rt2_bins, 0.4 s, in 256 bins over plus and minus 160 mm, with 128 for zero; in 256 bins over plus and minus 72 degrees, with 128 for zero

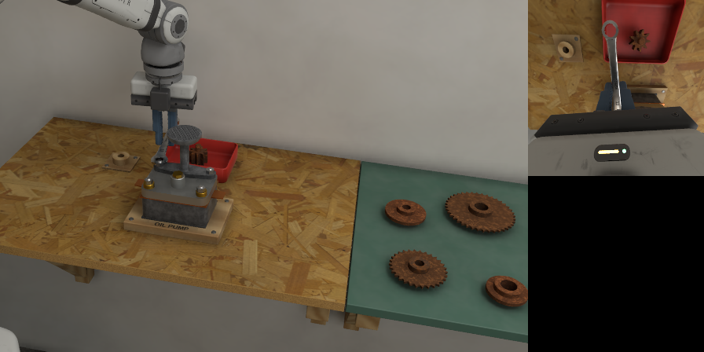R 572 -135 103, 0 0 -100, 27 -96 0, 13. Camera -359 -632 685, 81 26 -53, 34 -94 6

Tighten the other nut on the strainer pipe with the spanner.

0 140 134 137 128 128 128 255
